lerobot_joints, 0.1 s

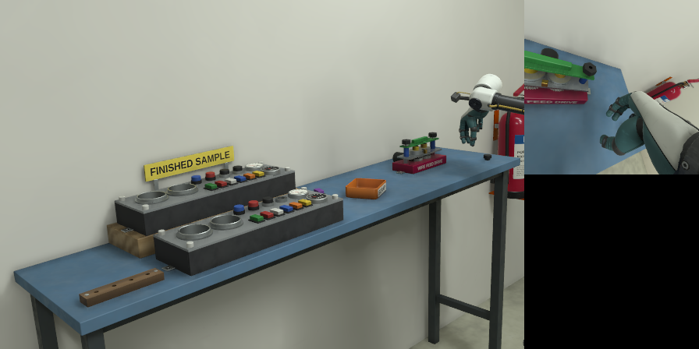R joints 17 38 81 10 -74 47, 481 -560 89, -1 0 -100, 64 -77 -1, 36, tips 15 21 125, 24 72 126, 6 72 125, -10 40 66, -21 39 59. Torso joints 442. Base. Camera -137 1552 535, 57 -79 -24, -82 -57 -6
{"j1.pos": 16.6, "j2.pos": 37.9, "j3.pos": 81.3, "j4.pos": 10.3, "j5.pos": -73.7, "j6.pos": 46.6, "grip.pos": 37, "thumb_x.pos": 15.4, "thumb_y.pos": 21.5, "thumb_z.pos": 124.9, "index_x.pos": 24.0, "index_y.pos": 72.4, "index_z.pos": 125.7, "middle_x.pos": 6.5, "middle_y.pos": 72.3, "middle_z.pos": 125.2, "ring_x.pos": -9.6, "ring_y.pos": 40.3, "ring_z.pos": 66.0, "little_x.pos": -21.0, "little_y.pos": 39.3, "little_z.pos": 59.4, "t1.pos": 441.9, "forward.pos": 0.0, "left.pos": 0.0, "turn_left.pos": 0.0}

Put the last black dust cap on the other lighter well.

{"j1.pos": 13.6, "j2.pos": 44.5, "j3.pos": 76.5, "j4.pos": 18.8, "j5.pos": -65.2, "j6.pos": 43.2, "grip.pos": 37, "thumb_x.pos": 15.8, "thumb_y.pos": 21.8, "thumb_z.pos": 124.7, "index_x.pos": 24.0, "index_y.pos": 72.6, "index_z.pos": 125.7, "middle_x.pos": 6.4, "middle_y.pos": 71.5, "middle_z.pos": 125.5, "ring_x.pos": -9.6, "ring_y.pos": 41.0, "ring_z.pos": 65.9, "little_x.pos": -21.7, "little_y.pos": 39.4, "little_z.pos": 58.8, "t1.pos": 441.9, "forward.pos": 0.0, "left.pos": -0.1, "turn_left.pos": 0.0}
